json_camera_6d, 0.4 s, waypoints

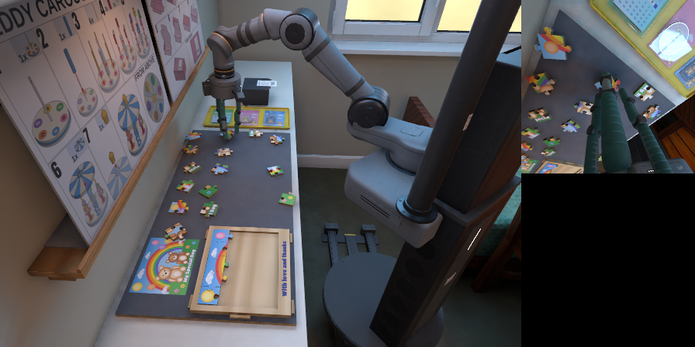R -113 -149 1149, -1 79 61, 22 -60 77, 46. Base. Camera 633, 1 -79 -61
{"arm": {"position": [-0.113, -0.149, 1.149], "rotation": [-0.975, -0.142, 0.172, 0.223, -0.595, 0.772], "gripper": 0.046}, "base": [0.000, 0.000, 0.000]}

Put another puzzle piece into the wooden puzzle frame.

{"arm": {"position": [-0.103, -0.091, 1.062], "rotation": [-0.980, 0.121, -0.160, -0.200, -0.599, 0.775], "gripper": 0.036}, "base": [0.000, 0.000, 0.000]}
